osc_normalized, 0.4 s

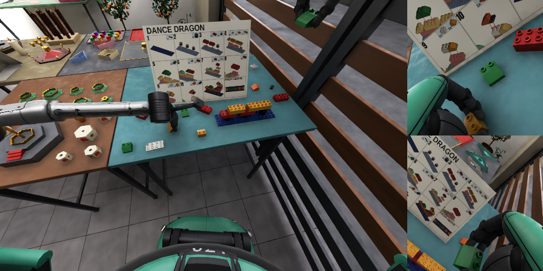R 545 -201 1132, 0 0 -100, 94 34 0, 26, tips 16 25 124, 25 66 126, 6 66 125, -10 43 56, -22 42 51. L 504 144 797, 0 0 -100, -95 -31 0, 18, tips 15 -29 123, 22 -55 124, 5 -68 126, -10 -43 56, -22 -42 51. Base. Head 3 44. Camera 163 4 1224, 57 4 -82, 5 -100 -1

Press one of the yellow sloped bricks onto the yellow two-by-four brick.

[0.000, 0.000, 0.000, 0.000, 0.000, 0.000, 0.78, 0.000, 0.000, 0.000, 0.000, 0.000, 0.000, 0.000, 0.000, 0.000, 0.000, 0.000, 0.000, 0.000, 0.000, 0.000, 0.000, 0.000, 0.000, 0.000, 0.000, 0.000, 0.93, -0.002, 0.109, 0.042, 0.002, -0.007, 0.001, 0.001, -0.091, 0.049, 0.000, 0.000, 0.000, 0.000, 0.000, 0.000, 0.000, 0.000, 0.000, 0.000, 0.000]
